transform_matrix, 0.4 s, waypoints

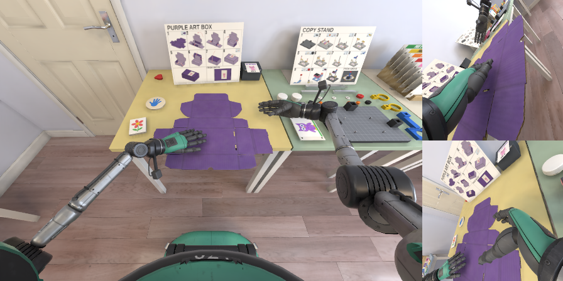R 635 -240 856, -11 98 -16, 93 5 -36, 96, tips 15 -12 123, 21 106 124, 4 106 125, -13 107 121, -28 104 102. L 491 111 740, 33 -17 -93, -41 86 -31, 28, tips 55 -104 75, 26 -140 101, 4 -154 102, -18 -145 98, -39 -121 88. Base. Head 0 45. Camera 138 0 1278, 61 0 -80, 0 -100 0
right matrix: 0.342 0.933 -0.114 0.635 0.190 0.050 0.981 -0.240 0.920 -0.357 -0.160 0.856; gripper: 0.096; thumb: 0.015 -0.012 0.123; index: 0.021 0.106 0.124; middle: 0.004 0.106 0.125; ring: -0.013 0.107 0.121; little: -0.028 0.104 0.102
left matrix: -0.849 -0.414 0.329 0.491 -0.485 0.857 -0.172 0.111 -0.211 -0.306 -0.928 0.740; gripper: 0.028; thumb: 0.055 -0.104 0.075; index: 0.026 -0.140 0.101; middle: 0.004 -0.154 0.102; ring: -0.018 -0.145 0.098; little: -0.039 -0.121 0.088
base: 0.000 0.000 0.000
head: 0.001 0.785

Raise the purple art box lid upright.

right matrix: 0.421 0.907 -0.010 0.667 0.004 0.009 1.000 -0.240 0.907 -0.421 0.000 0.858; little: -0.028 0.105 0.102
left matrix: -0.848 -0.416 0.328 0.491 -0.486 0.857 -0.171 0.101 -0.210 -0.304 -0.929 0.726; thumb: 0.055 -0.103 0.075; index: 0.026 -0.143 0.097; middle: 0.004 -0.153 0.102; ring: -0.017 -0.144 0.098; little: -0.039 -0.123 0.085
base: 0.001 0.000 0.000
head: 0.008 0.783
